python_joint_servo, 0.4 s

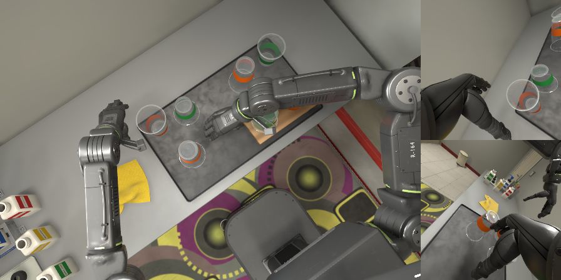R joints 112 32 -110 97 121 -46 -23, 506 -16 187, -1 -1 -100, 22 97 -1, 81, tips 12 -9 103, 18 84 106, 3 88 105, -11 88 102, -24 87 87. L joints 109 37 -104 68 102 -57 4, 672 200 241, 0 0 -100, -90 44 0, 81, tips 13 11 103, 17 -89 104, 3 -90 105, -10 -90 102, -24 -88 86. Torso joints 681. Base. Camera 388 95 1025, 14 -7 -99, -57 -82 -2
right.servo_j([1.952, 0.559, -1.917, 1.699, 2.117, -0.799, -0.402])
right.gripper.move(0.081)
right.move_thumb(0.012, -0.009, 0.103)
right.move_index(0.018, 0.084, 0.106)
right.move_middle(0.003, 0.088, 0.105)
right.move_ring(-0.011, 0.088, 0.102)
right.move_little(-0.024, 0.087, 0.087)
left.servo_j([1.901, 0.647, -1.807, 1.189, 1.775, -0.992, 0.074])
left.gripper.move(0.081)
left.move_thumb(0.013, 0.011, 0.103)
left.move_index(0.017, -0.089, 0.104)
left.move_middle(0.003, -0.090, 0.105)
left.move_ring(-0.010, -0.090, 0.102)
left.move_little(-0.024, -0.088, 0.086)
torso.move(0.681)
base.move(0.000, 0.000, 0.000)

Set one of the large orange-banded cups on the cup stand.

right.servo_j([1.913, 0.257, -1.880, 1.463, 2.115, -0.776, -0.313])
right.move_thumb(0.012, -0.010, 0.103)
right.move_index(0.018, 0.088, 0.105)
right.move_ring(-0.010, 0.088, 0.103)
right.move_little(-0.023, 0.086, 0.087)
left.servo_j([1.901, 0.648, -1.808, 1.191, 1.775, -0.991, 0.076])
left.move_thumb(0.012, 0.011, 0.103)
left.move_index(0.017, -0.090, 0.103)
left.move_little(-0.024, -0.088, 0.085)
